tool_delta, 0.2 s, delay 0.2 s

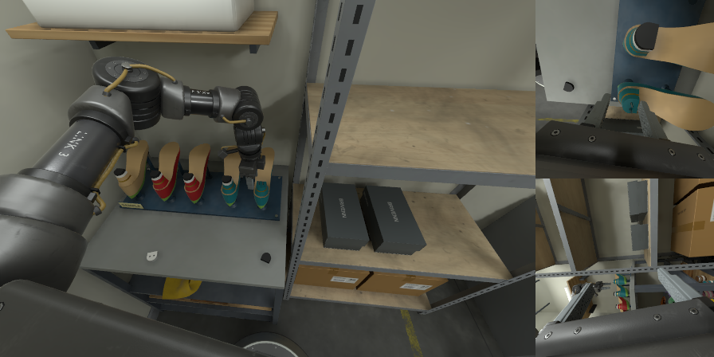R 214 769 -105, 14 -10 98, 14 99 8, 110. L -54 530 494, 1 100 7, 19 -7 98, 49. Base. Camera 742, 0 73 69, 100 0 0

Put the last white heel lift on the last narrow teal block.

R499499500500500500500 L590430529502499535500
